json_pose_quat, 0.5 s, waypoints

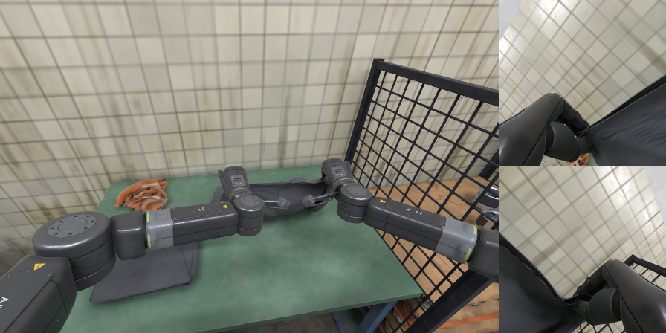R 621 -357 1063, 63 -28 -72, 75 -1 66, 0, tips 17 40 124, 22 52 126, 6 48 125, -12 47 122, -28 49 109. L 622 -45 1064, 65 16 -74, -75 0 -66, 0, tips 14 -37 124, 22 -49 125, 4 -48 126, -12 -47 122, -28 -88 110. Base. Head -9 34. Camera 81 -16 1504, 81 -12 -57, -15 -99 0
{"right": {"position": [0.621, -0.357, 1.063], "rotation": [0.340, 0.694, 0.616, 0.153], "gripper": 0.000, "thumb": [0.017, 0.040, 0.124], "index": [0.022, 0.052, 0.126], "middle": [0.006, 0.048, 0.125], "ring": [-0.012, 0.047, 0.122], "little": [-0.028, 0.049, 0.109]}, "left": {"position": [0.622, -0.045, 1.064], "rotation": [0.302, -0.680, 0.640, -0.194], "gripper": 0.000, "thumb": [0.014, -0.037, 0.124], "index": [0.022, -0.049, 0.125], "middle": [0.004, -0.048, 0.126], "ring": [-0.012, -0.047, 0.122], "little": [-0.028, -0.088, 0.110]}, "base": [0.000, 0.000, 0.000], "head": [-0.149, 0.600]}

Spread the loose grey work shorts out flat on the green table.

{"right": {"position": [0.582, -0.358, 1.026], "rotation": [0.306, 0.689, 0.635, 0.169], "thumb": [0.021, 0.078, 0.102], "index": [0.018, 0.026, 0.113], "middle": [0.005, 0.037, 0.119], "little": [-0.028, 0.050, 0.109]}, "left": {"position": [0.584, -0.045, 1.027], "rotation": [0.287, -0.682, 0.646, -0.188], "thumb": [0.020, -0.075, 0.103], "index": [0.018, -0.026, 0.113], "middle": [0.006, -0.036, 0.119], "little": [-0.028, -0.089, 0.110]}}
